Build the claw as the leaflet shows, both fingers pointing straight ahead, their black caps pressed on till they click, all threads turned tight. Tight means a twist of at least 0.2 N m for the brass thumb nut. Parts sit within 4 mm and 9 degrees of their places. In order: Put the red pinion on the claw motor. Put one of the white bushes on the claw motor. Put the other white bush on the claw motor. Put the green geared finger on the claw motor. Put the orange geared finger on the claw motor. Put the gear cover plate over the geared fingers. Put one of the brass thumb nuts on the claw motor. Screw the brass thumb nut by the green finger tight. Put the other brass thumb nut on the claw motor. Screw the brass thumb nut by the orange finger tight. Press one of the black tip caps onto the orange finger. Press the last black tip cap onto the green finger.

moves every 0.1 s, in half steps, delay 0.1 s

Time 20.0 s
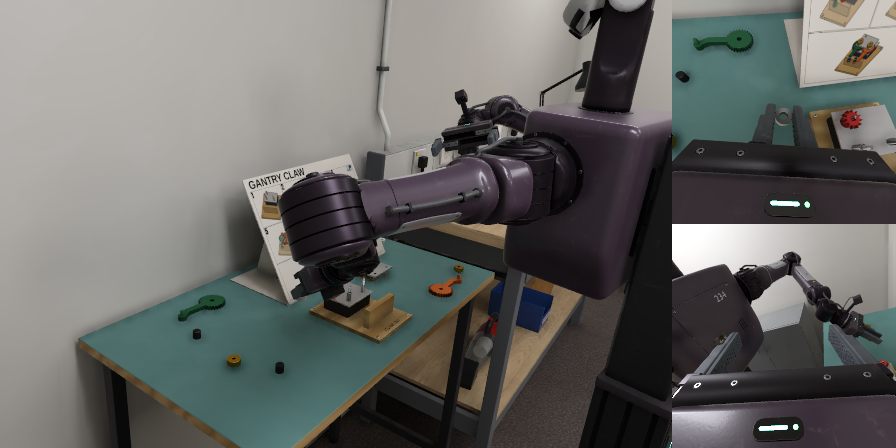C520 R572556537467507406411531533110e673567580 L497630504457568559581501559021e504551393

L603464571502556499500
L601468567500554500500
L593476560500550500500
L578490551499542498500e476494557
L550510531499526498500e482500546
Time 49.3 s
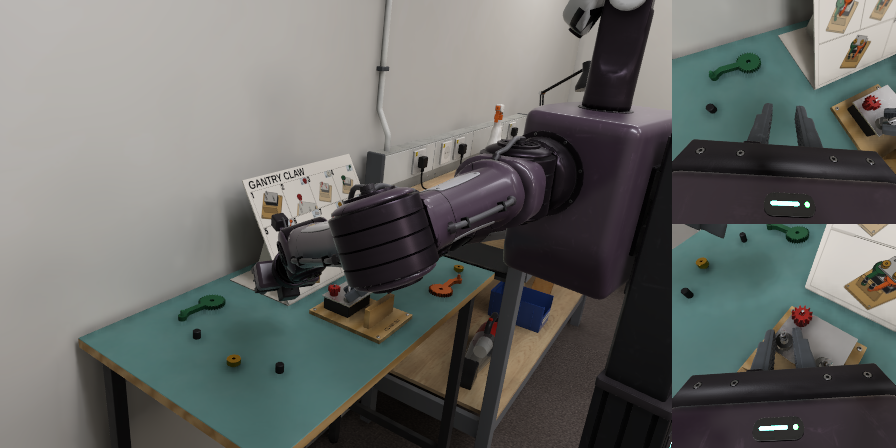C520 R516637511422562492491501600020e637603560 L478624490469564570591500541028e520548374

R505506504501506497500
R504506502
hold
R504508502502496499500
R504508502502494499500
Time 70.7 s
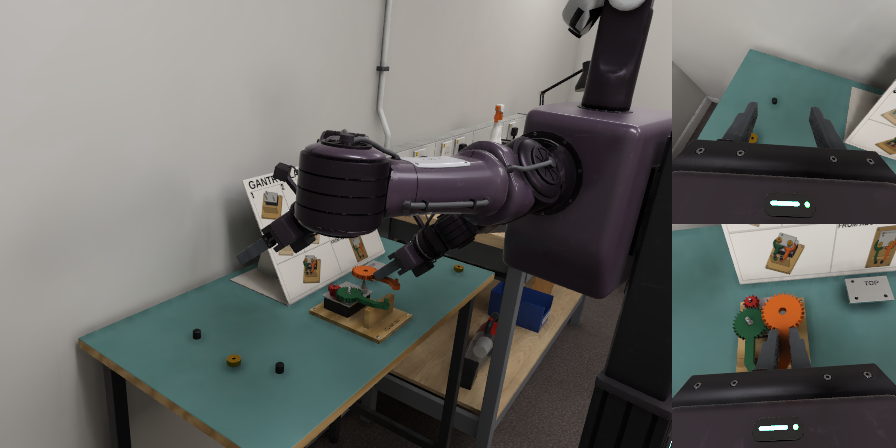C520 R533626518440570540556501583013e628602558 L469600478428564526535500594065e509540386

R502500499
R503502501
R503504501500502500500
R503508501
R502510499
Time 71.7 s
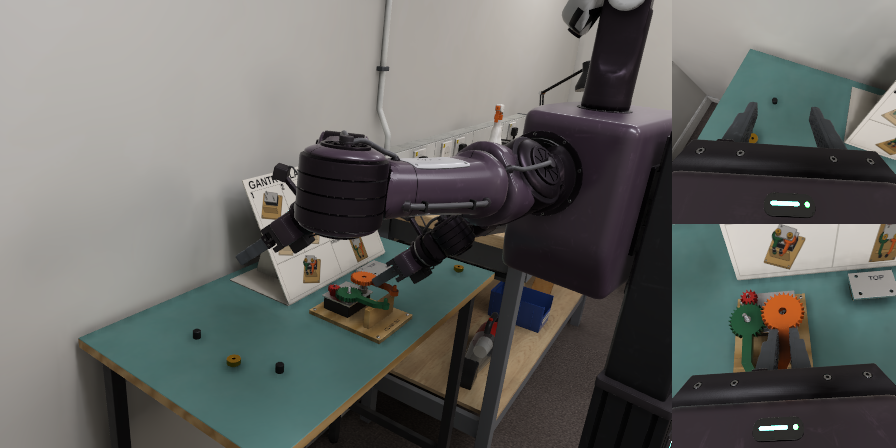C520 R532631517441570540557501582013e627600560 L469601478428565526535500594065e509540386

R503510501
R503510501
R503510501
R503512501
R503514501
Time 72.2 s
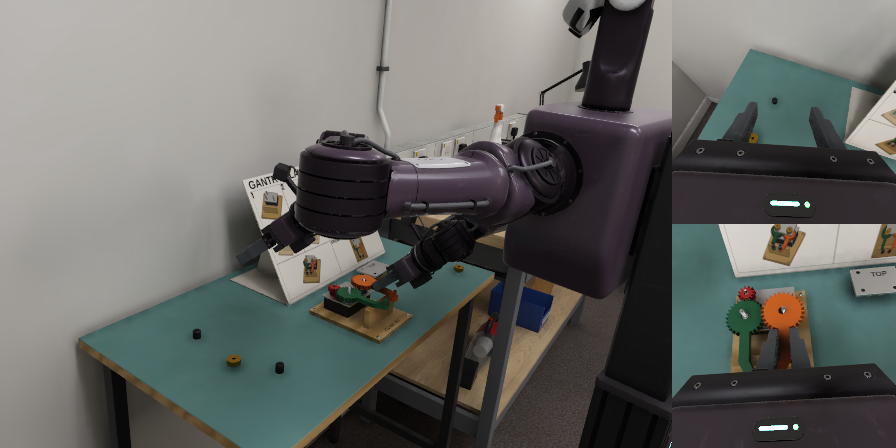C520 R533633517440569541557501582013e625598561 L469600478428564526535500594065e509540386

R503514501
hold
R503500501500500500500
hold
R502500499
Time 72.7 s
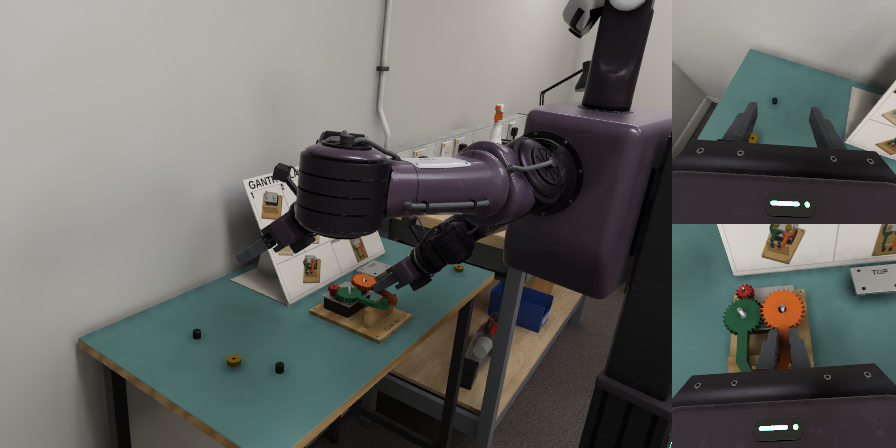C520 R533634518441569541557500582013e625598562 L469601478428565526535500594065e509540386

hold
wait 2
R502500499499498498500
hold
R504502499
hold
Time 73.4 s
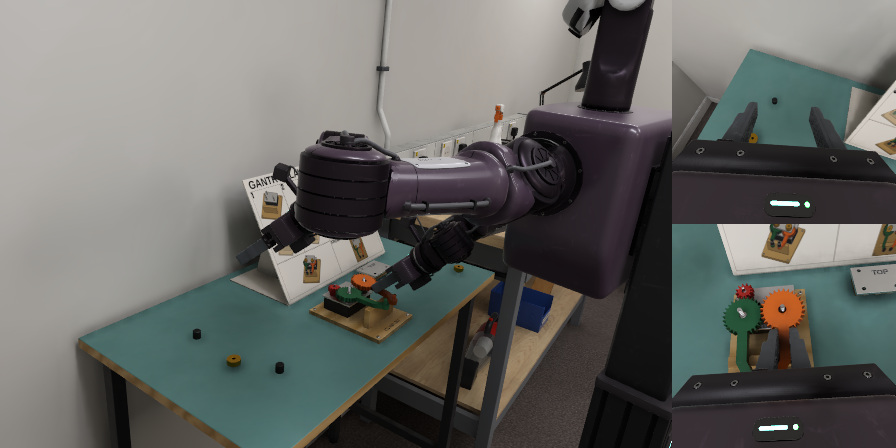C520 R533634518441570541557500582013e626598561 L469600478428565526535500594065e509540386

R503504498
hold
hold
R501496494496498493500
R499490496491498487500
R499488496488498486500
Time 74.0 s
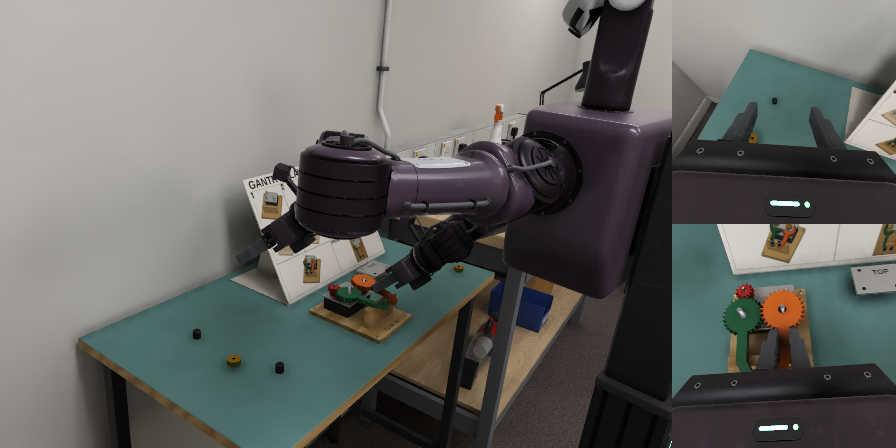C520 R532634518444573539557500582013e629605555 L469601478428565526535500594065e509540386

R502490496489498488500
R503494498494498492500
hold
hold
hold
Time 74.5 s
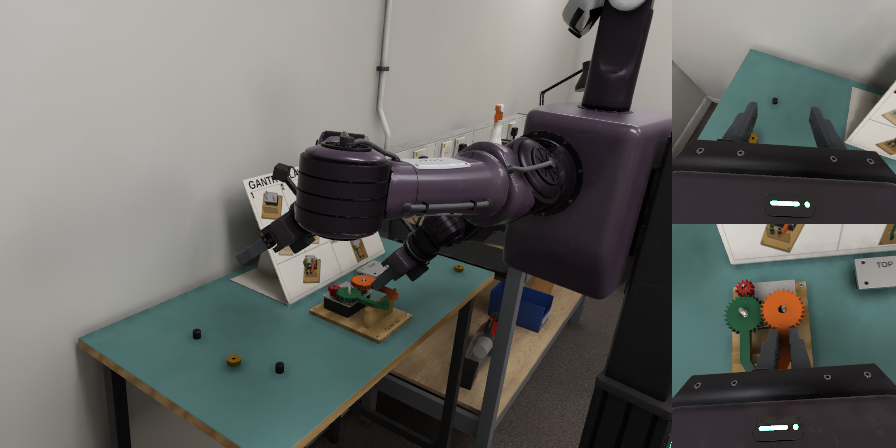C520 R532632517450579534556500583013e632611547 L469601478428565526534500594065e509540386

hold
hold
R503498501
R504498502
hold
hold
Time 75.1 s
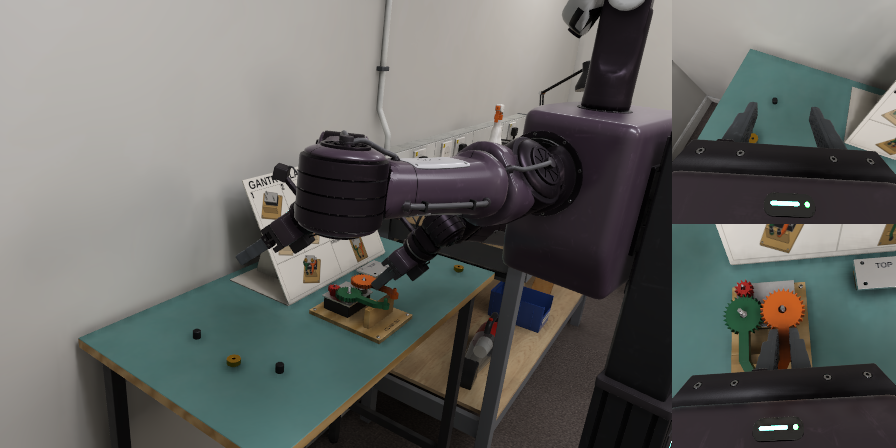C520 R533632518450579534556500583013e632611547 L469601478428565526535500594065e509540386

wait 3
R501500502
R501502502
R503504501
R504504499
R503502501
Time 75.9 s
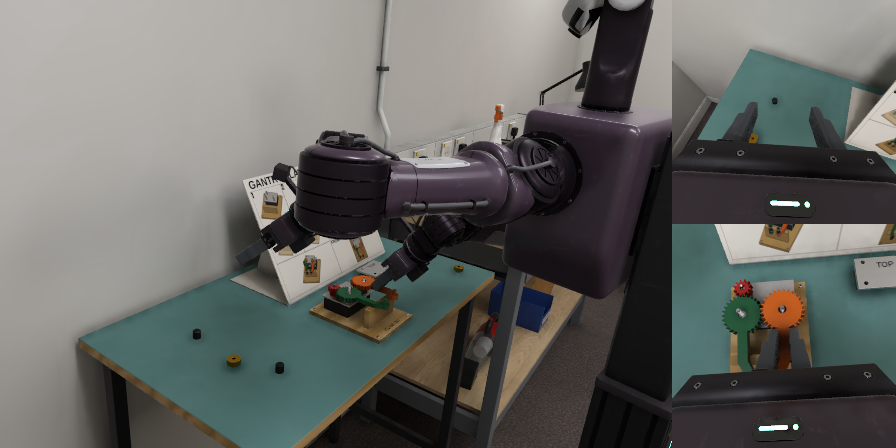C520 R532633518449579534556500583013e632611548 L469601478428565526535500594065e509540386

hold
hold
hold
R503502501
R503506501
R503508501
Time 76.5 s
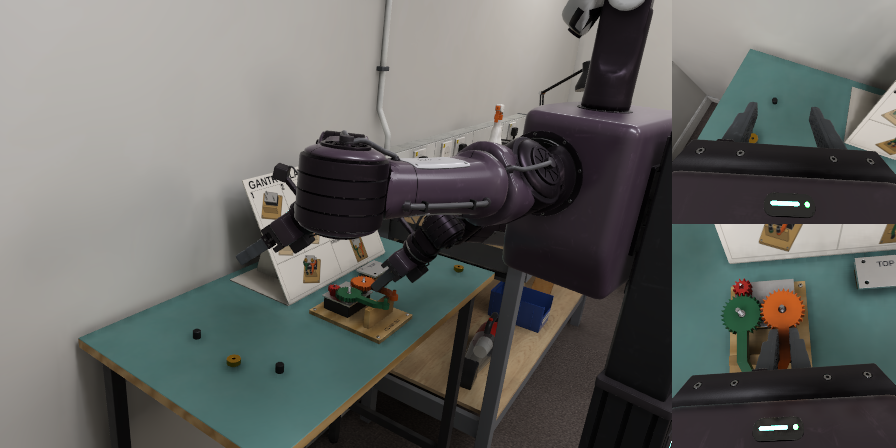C520 R532634518450579534556500583013e632610548 L469601478428565526535500594065e509540386

R503506501
hold
R504500499
hold
hold
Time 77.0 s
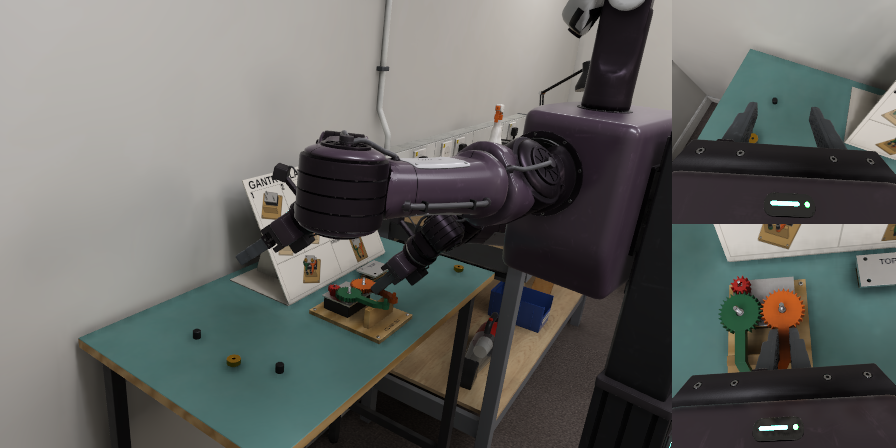C520 R532635518449579534556500583013e632610549 L469601478428565526535500594065e509540386

R502500499500500500510
R502500499500500500507
hold
hold
R503500501
hold
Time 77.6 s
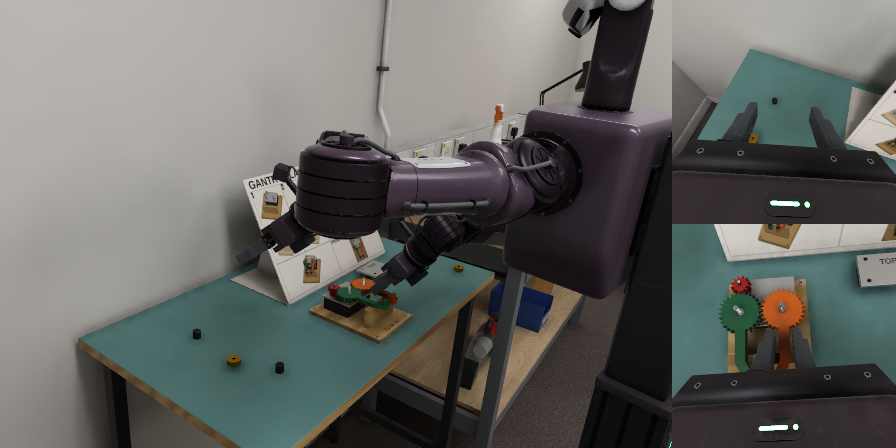C520 R532635518449579534556500583020e632610549 L469601478428565526535500594065e509540386

R503496501
R504484499
R504466499500500500540
R502444503500500500540
R502432513501500502540
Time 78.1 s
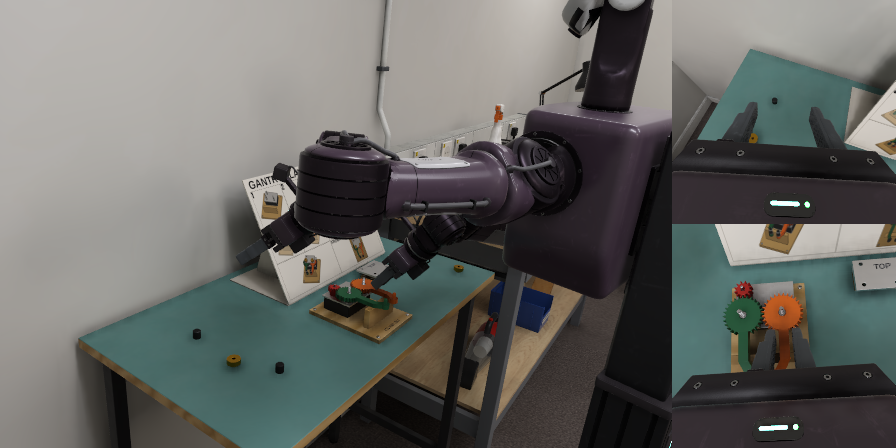C520 R533628518449579534556500583020e632612544 L469601478428565526535500594065e509540386

R508454548503502505540
R514486585506502508540
R517514604507500510540
R517530607507500510540
R515536605507500510538
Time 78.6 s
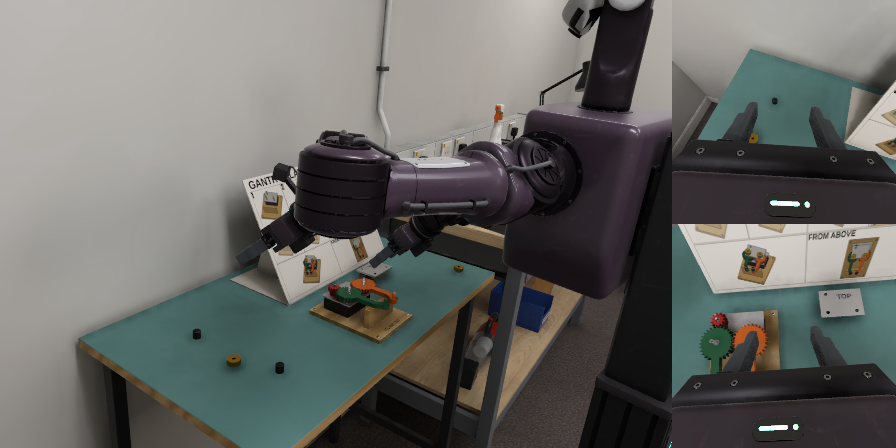C520 R536626540444574538557500582080e645609553 L469600478428565526535500594065e509540387

R515536598507500510500
R514532589506502508500e547434570
R514528578504502507500e538448546
R512520557504500507500e527462530
R508512540e517476518
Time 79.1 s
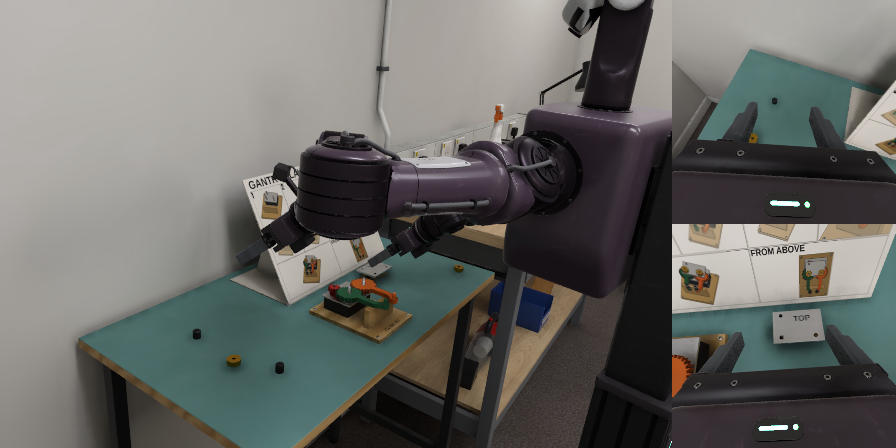C520 R539634563439567542557500582103e657594569 L469601478428565526535500594065e509540386

R505506518e507490507
R502502503e501498502
Re498502501
hold
hold
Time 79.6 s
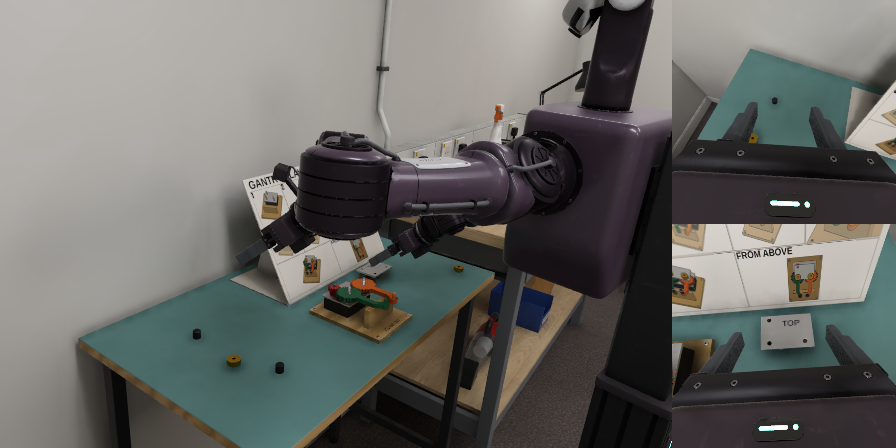C520 R539635565439567542557500582103e658592570 L469601478428565526534500594065e509540386

R501508502
R499518506
R496528508501502502500
R496532508
R497530507
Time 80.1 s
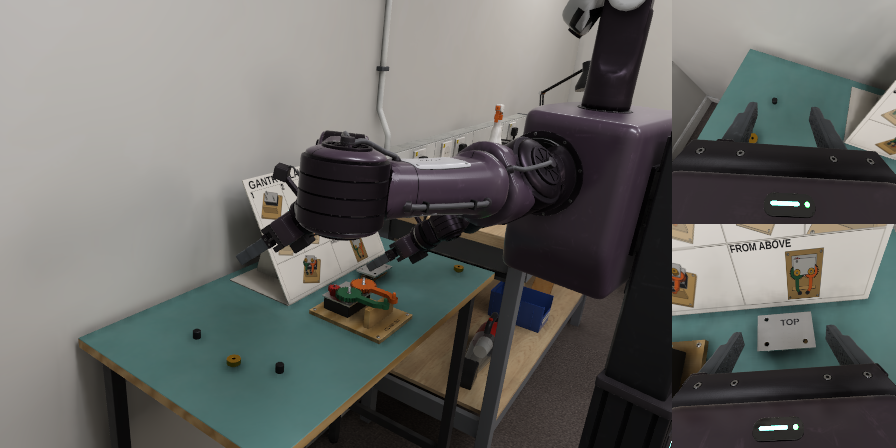C520 R538641567439567543558500581103e656591571 L469600478428565526535500594065e509540386

R498522504
R500512500
hold
hold
R503498501500500500468
hold
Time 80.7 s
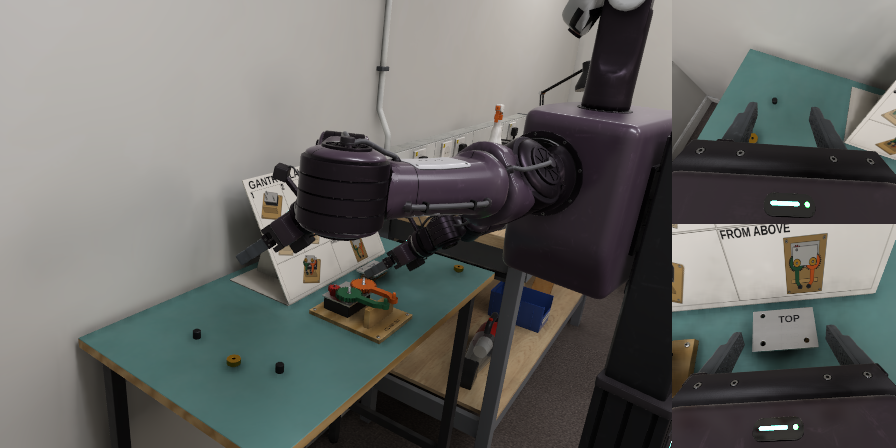C520 R537644567439567543558500582103e655591571 L469600478428565526535500594065e509540386

hold
hold
hold
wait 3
R502484499
R501464497
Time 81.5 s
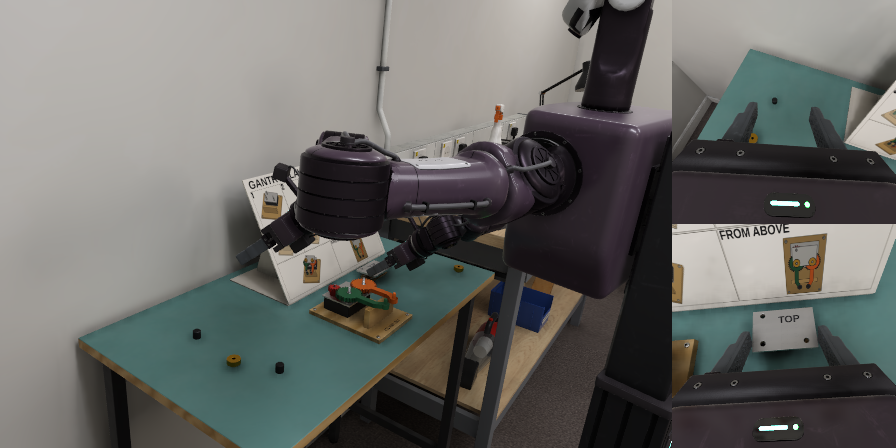C520 R537644567439567543558500582083e655591571 L469601478428565526535500594065e509540386

R499442488
R494428473
R483432446
R473448417
R466468400
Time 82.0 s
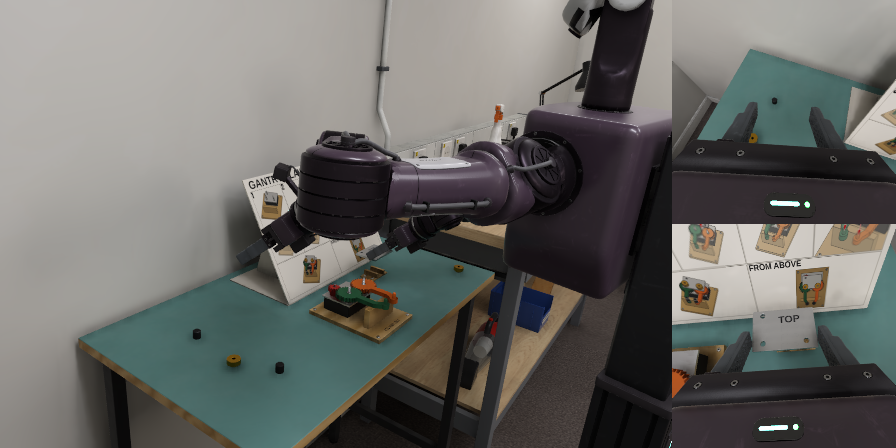C520 R534629559439567543558500582083e649597567 L469600478428564526534500594065e509540386

R465484394
R465492391500498500500
R468492391
R471494404
R475496416
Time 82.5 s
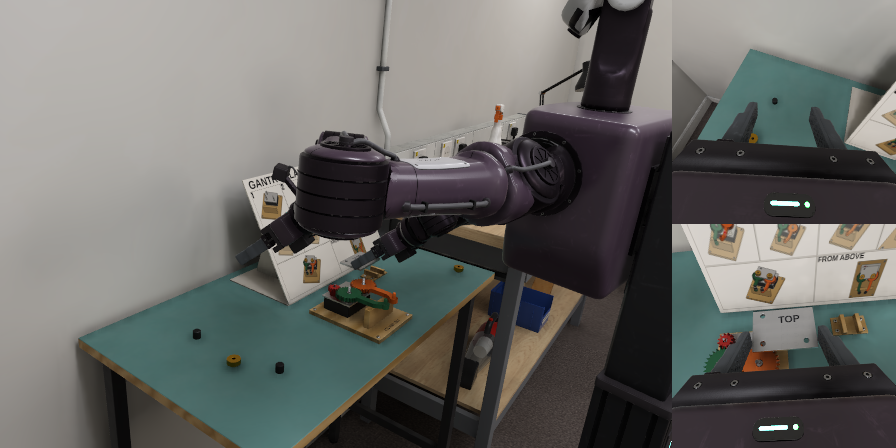C520 R524625529439567543557500582083e625599560 L469601478428565526534500594065e509540386

R484504441
R491512465
R497510485
hold
hold
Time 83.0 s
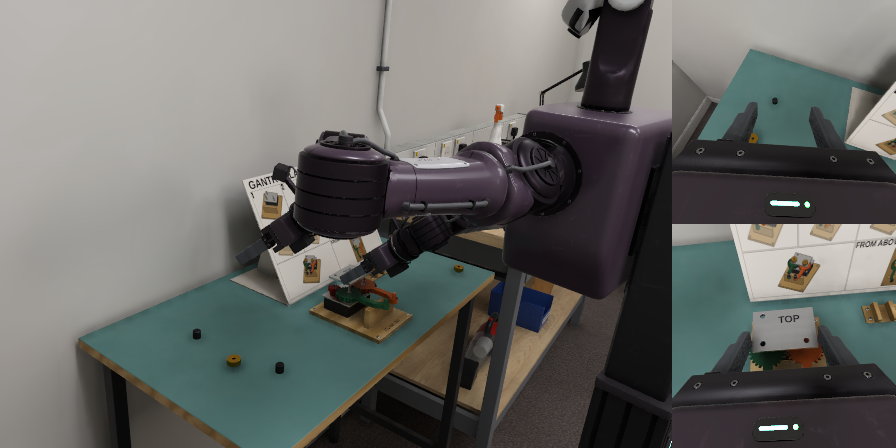C520 R520627518439567543557500582083e618598557 L469601478428565526535500594065e509540387

hold
hold
R503502501501500502500
R504504502
R504506502
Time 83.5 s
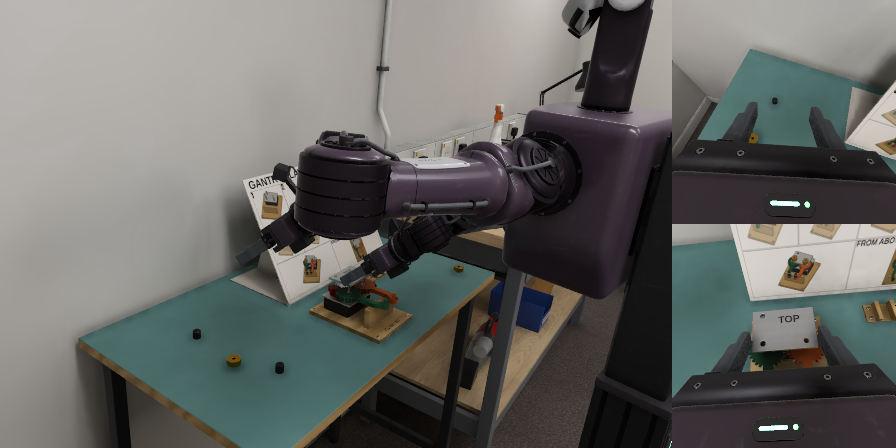C520 R520627518439566543557500582083e617598558 L469601478428565526535500594065e509540386

R503508501
R502510499
R502510499
R503510501
R503510501
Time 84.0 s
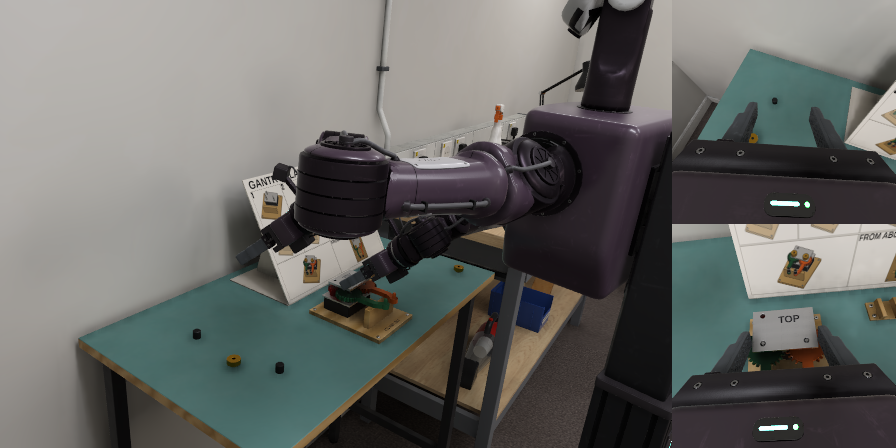C520 R520630518439566543557500582083e617597558 L469601478428565526535500594065e509540386

R503508501
R503508501
hold
hold
R503498498500500500510
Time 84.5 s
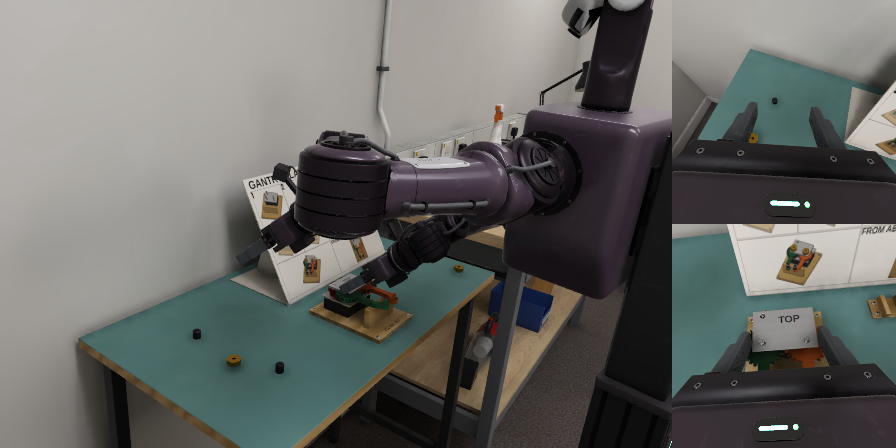C520 R520632518439566543557500582083e617596559 L469601478428565526535500594065e509540386

R502498499500500500507
hold
hold
R504500499 L503498501500500500480
R504490499 L502506496498496497500
R503474501 L501518490495492489500
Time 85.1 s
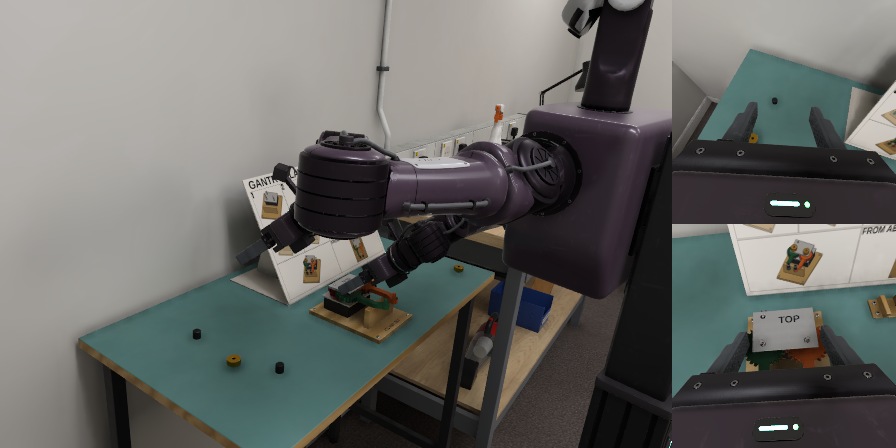C520 R520632518439566543557500582090e617596559 L469601478429565526534500594065e508539388

R505456504 L498536482494484477500e481484529
R510440508 L495554475492476467500e477490537
R527448530500498500500 L495572467491470458500e477496537
R550476560501496502500 L494580466494464451500e479502536
R566498581501496502500 L495584465496462447500e480506535
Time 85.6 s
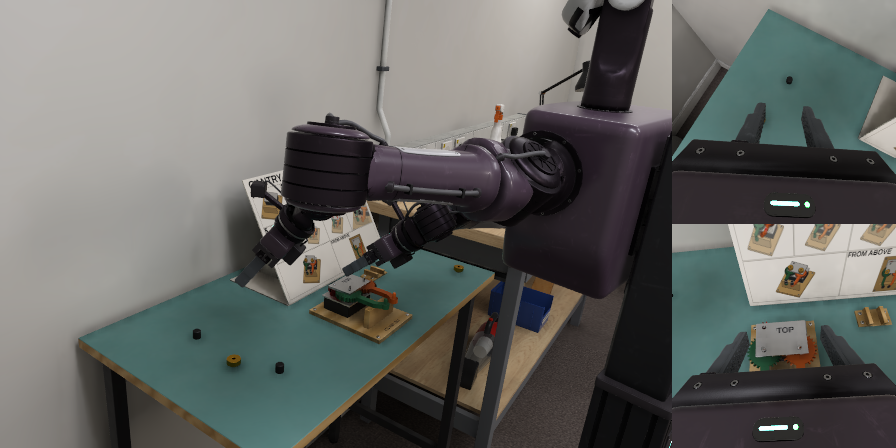C520 R524621523438566542556500583090e627600560 L467616471447585508514499599045e503537396

R571506585501494502500 L497582466499462445500
R570510583501494502500 L498576468504464449500
R569510581501494502500e615464538 L497568471506468455500e487522521
R565508575501494502500e610460527 L497552478505476465500
R556506566501496502500e593458517 L500536486505484475500
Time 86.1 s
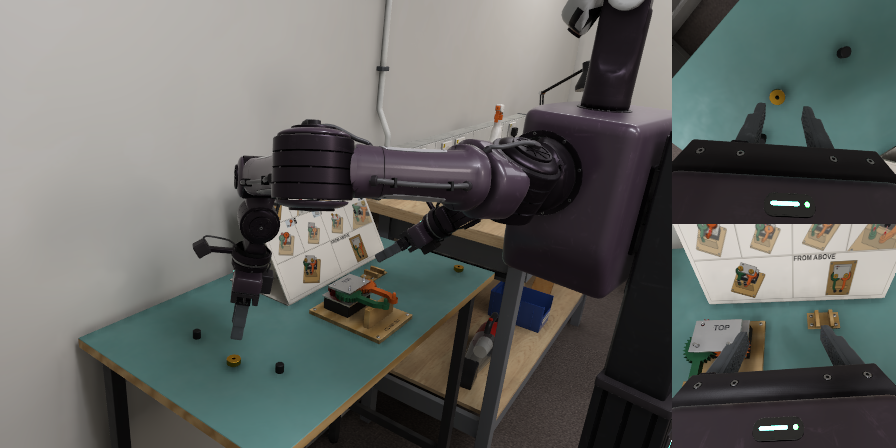C520 R543623546435565539551500586090e658592571 L465637463491600498480500598045e500541402

R545506552501498502500e570462511 L500518493504490488500
R532506536501498502500e546470508 L502506496502496496500
R519502521e525484505
R508500509e507496500
hold
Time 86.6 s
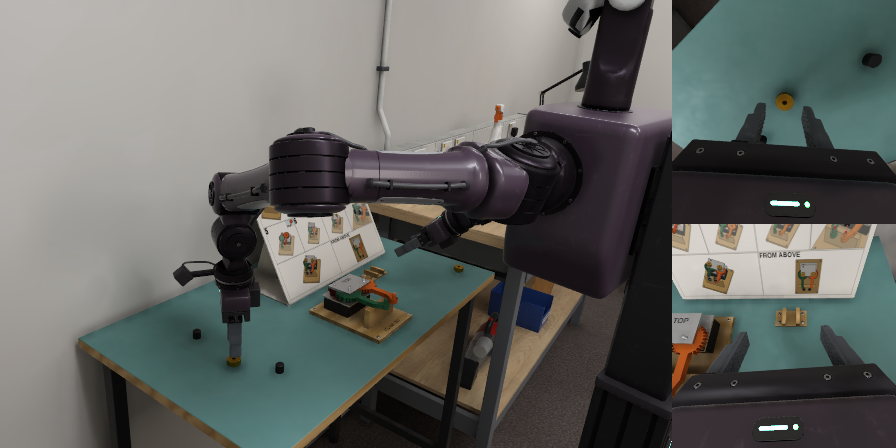C520 R551624556433564538549500587090e670585572 L465641461500600500474500596045e499541403

hold
hold
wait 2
L506496501
hold
hold
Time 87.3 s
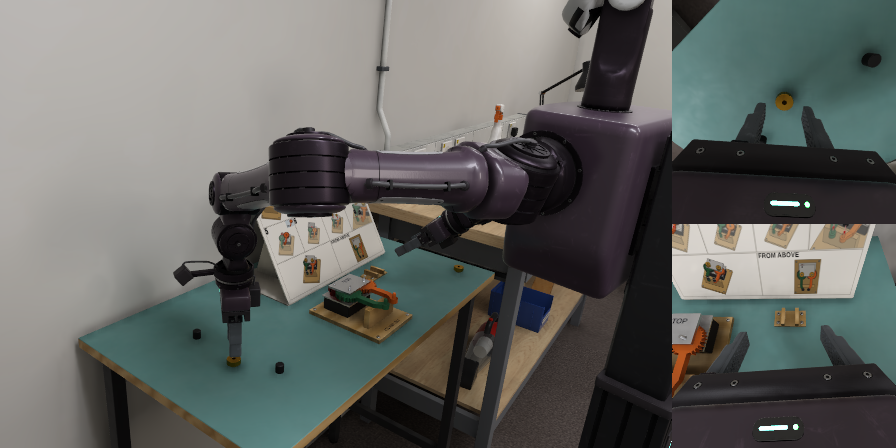C520 R551624556433564538550500587090e670585572 L465641462500600500474500597045e499541403

L503500501
L502508499
L500516500
L500526500
L502532499
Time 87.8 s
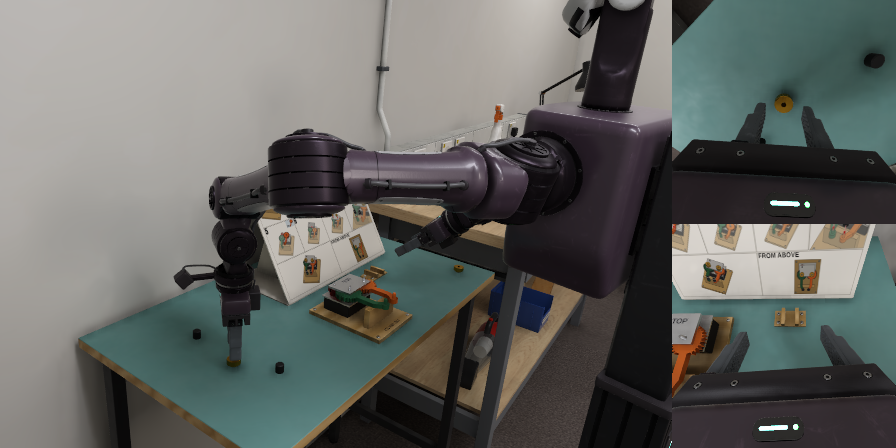C520 R551624556433564538550500587090e670585572 L465645462500600500474500597045e499542404

L502528499e495516511
L502520499e497516509
L503510501500500500500e496510505
L503500501
hold
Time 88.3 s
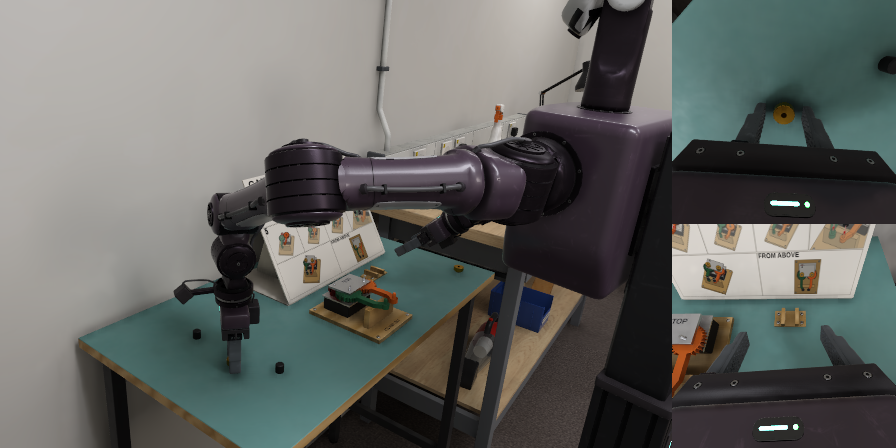C520 R551624556433564538550500587090e670585572 L464650462500600500474500597045e498545405

L502498499500500500468
hold
hold
hold
hold
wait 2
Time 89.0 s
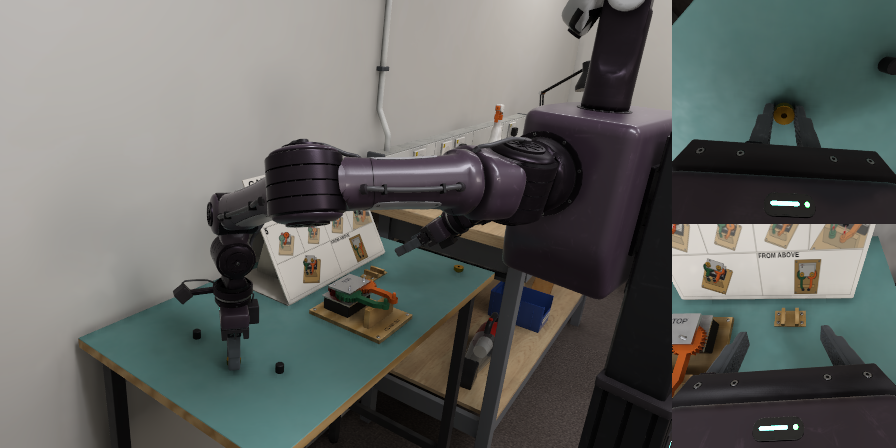C520 R551624556433564538550500587090e670585572 L464650462500600500474500597025e498545405

hold
L504480499
L508464504500496500500
L524454522500476500500
L548454543500454500500
L567460561498434501500
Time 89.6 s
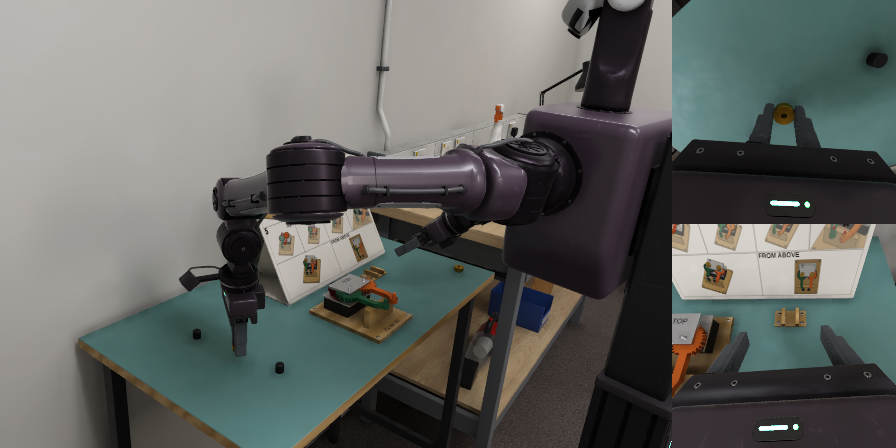C520 R551624556433564538550500587090e670585572 L470641466500600500457500590025e499544404

L579468575500420500500
L585472580500414500500e484490554
L587472579499412498500
L588472581502410499500e485488571
L588472581502410499500e489476580
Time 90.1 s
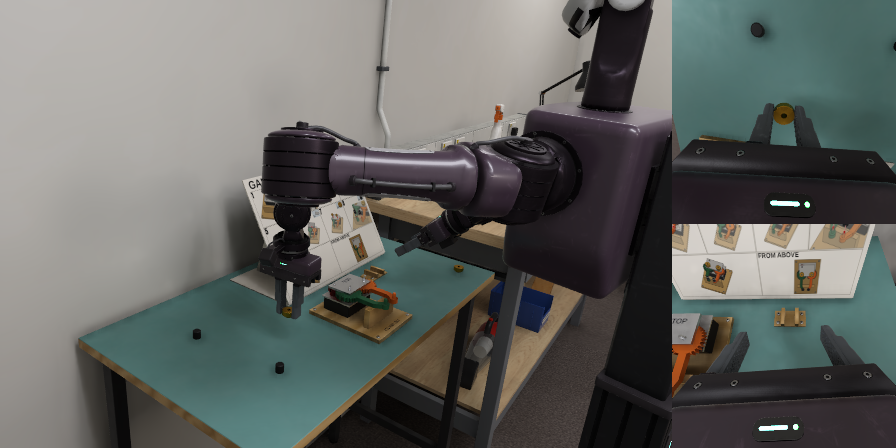C520 R551624556433564538550500587090e670585572 L492633488500600500405500531025e495541418

L585470580502412499500e495458593
L583472577500414500500e500458594
L578476570500420500500e505466586
L569482560502430499500e510474575
L548492543502448499500e509490557
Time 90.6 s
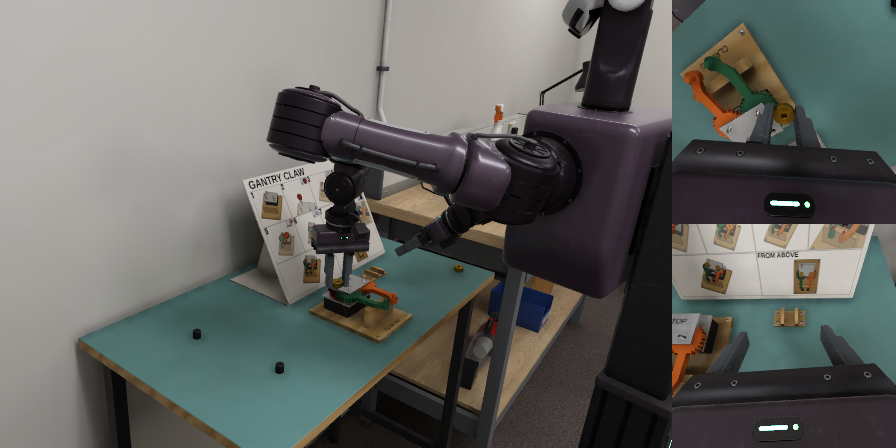C520 R551624556433564538550500587090e670585572 L514627508499600500410499457025e496531441

L530504526502468499500e505502535
L512506511502484499500e501508516
hold
L501500497500500500500
hold
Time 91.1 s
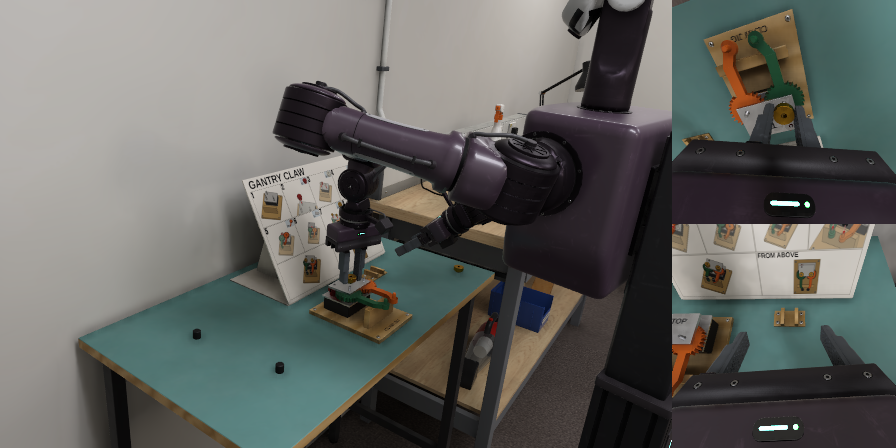C520 R551624556433564538550500587090e670585572 L517628511500600500417500444025e496532446

hold
L501502497
L499504496
L499506498
L501510497
L501510497
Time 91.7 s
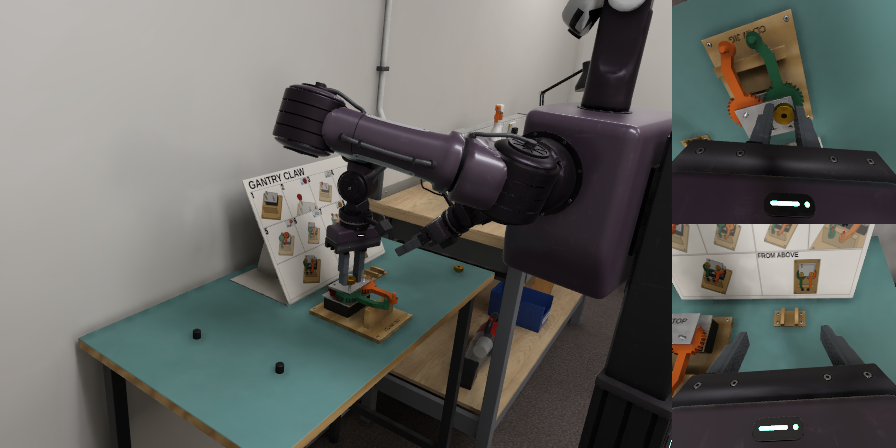C520 R551624556433564538550500587090e670585572 L517629511500600500417500444025e496533446

L502510499
L501508497
L501504497
hold
hold
L499500498500548500500
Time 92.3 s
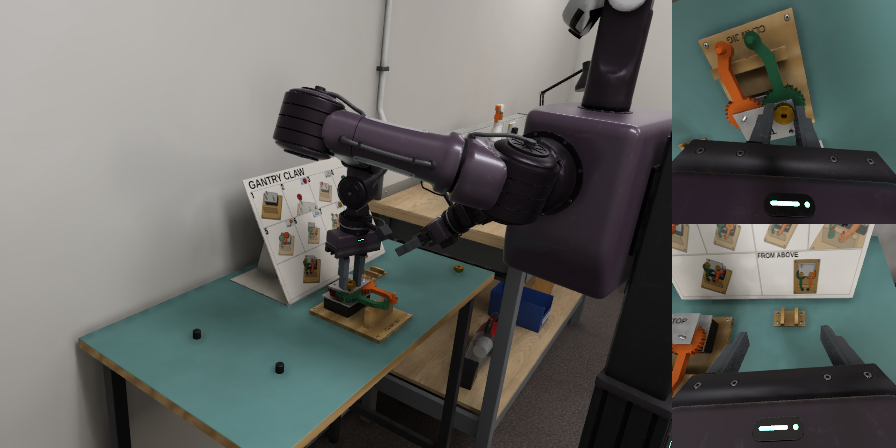C520 R552624556433564538550500587090e670585572 L517631511500600500417500444025e496534446

L499500498500598500500e504482507
L501500497500616500500
L502500499500616500500e507476510
L502500499500616500500
L502500499500616500500
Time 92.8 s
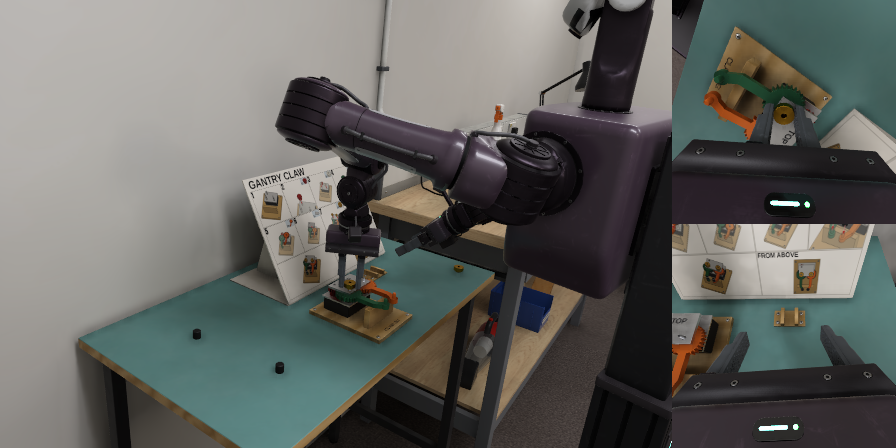C520 R551624556433564538549500587090e670585572 L517631511500600500405500532025e498528448

L503500498500616500500e509478513
L503500498500616500500
L503500498500614500500
L503500498500616500500e506492508
L504500495500616500500
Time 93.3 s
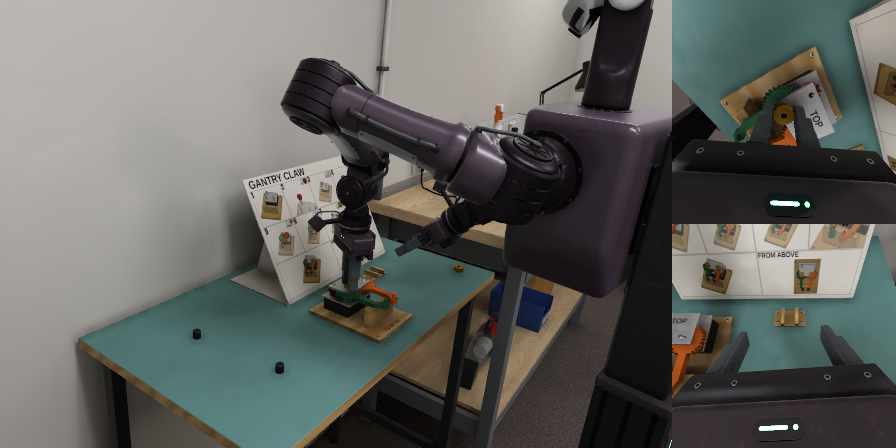C520 R551624556433564538549500587090e670585572 L517631511500600500485500599025e500523450

L504500495500616500500e499504503
L504500495500616500500
L504500495500616500500e499502503
L504500495500616500500e501504504
L503500493500616500500e498506501
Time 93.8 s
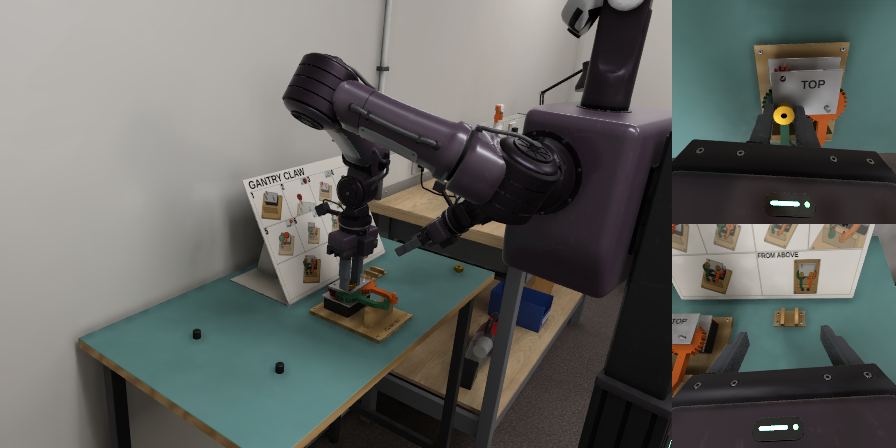C520 R551624556433564538550500587090e670585572 L517631511500600500581500558025e500523450

L503500493500616500500e499504503
L501500494498614501500
L501500494498616501500e501504504
L501500494500616500500
L501500494500616500500e498506501
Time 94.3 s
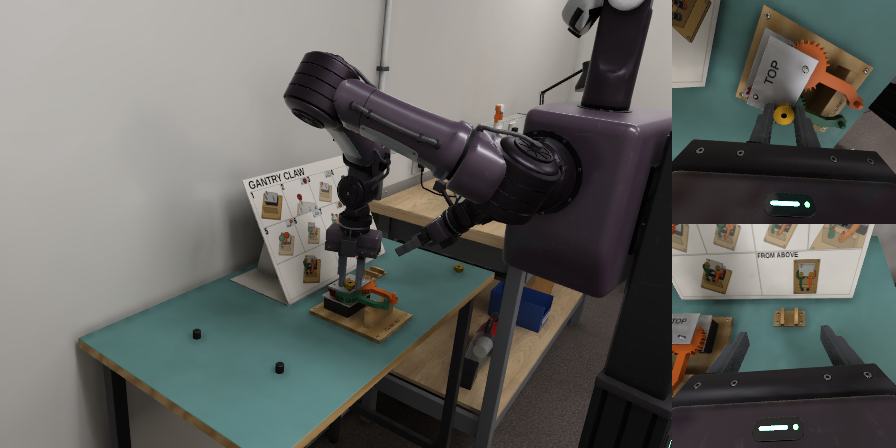C520 R552624557433564538550500587090e670585572 L517632511500600500588500453025e500523450

L501500494498616501500
L499500496498616501500e498508504
L499500496500608500510
L499500496500566500507
L499500496498522501500
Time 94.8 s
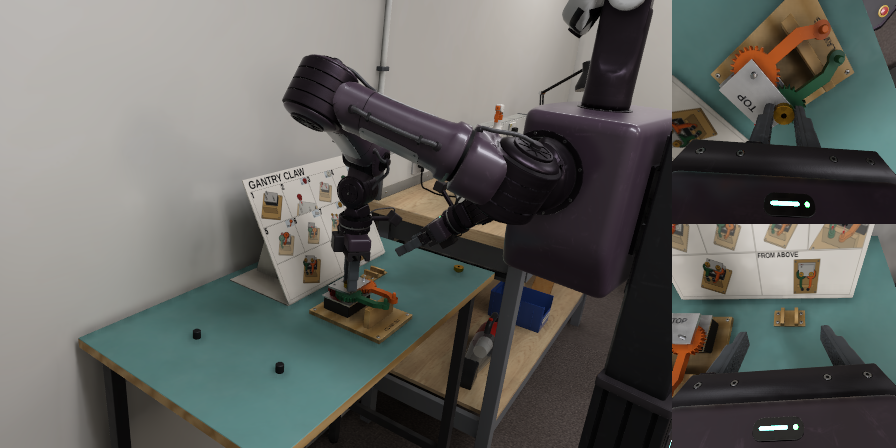C520 R552624556433564538549500587090e670585572 L517632511500600501505501400025e500522450

hold
hold
hold
hold
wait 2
L501498497
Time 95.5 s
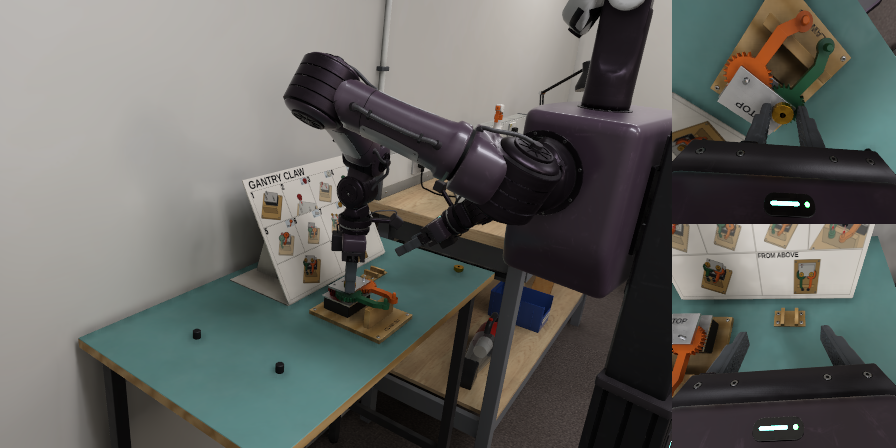C520 R551624556433564538550500587090e670585572 L517632511500600500502500400032e500522450

hold
L498500497
L499500498
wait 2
L502498496500452500500
L502498496500404500500
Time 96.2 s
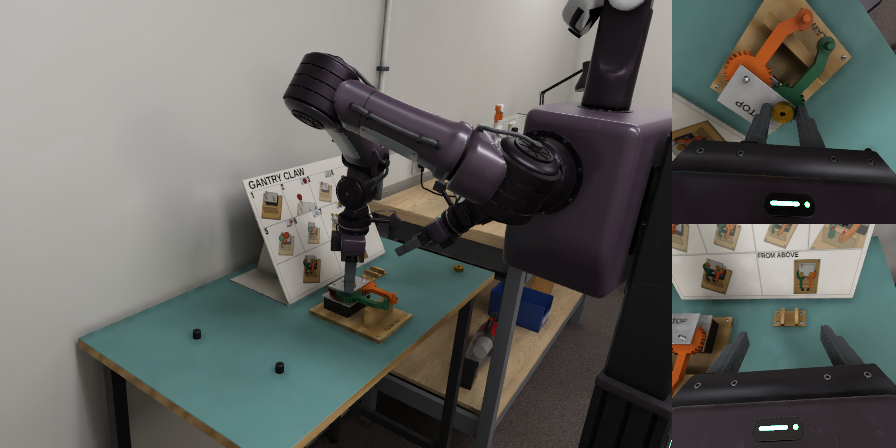C520 R551624556433564538550500587090e670585572 L517632511500600500516500401032e499523450

L501500497500386500500
L502500499500386500500
L502498499500386500500e493518493
L502498499501386502500
L503498498501386502500
